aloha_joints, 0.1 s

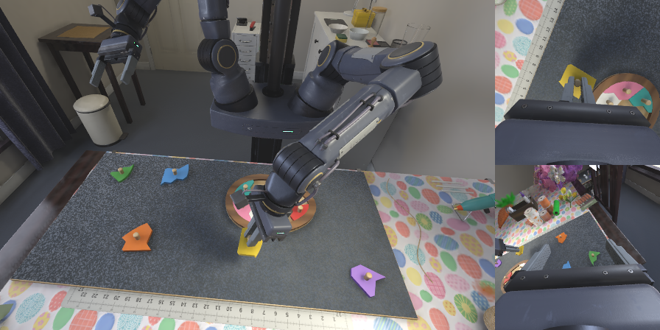R joints 47 -19 -24 132 67 45 76, 290 -458 294, 85 -9 -51, -25 -94 -25, 110. L joints 2 69 39 67 -51 52 -25, 605 -43 92, 13 -32 -94, -93 -36 -1, 13. Torso joints 500. Base. Camera 870 -42 593, -71 -4 -71, -8 100 3
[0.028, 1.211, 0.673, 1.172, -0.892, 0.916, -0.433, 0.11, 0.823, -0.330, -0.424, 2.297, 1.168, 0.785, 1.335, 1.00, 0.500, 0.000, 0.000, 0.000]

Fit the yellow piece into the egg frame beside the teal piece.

[-0.021, 1.093, 0.565, 1.374, -0.946, 0.781, 0.005, 0.00, 0.823, -0.329, -0.423, 2.297, 1.168, 0.784, 1.335, 1.00, 0.500, 0.000, 0.000, 0.000]
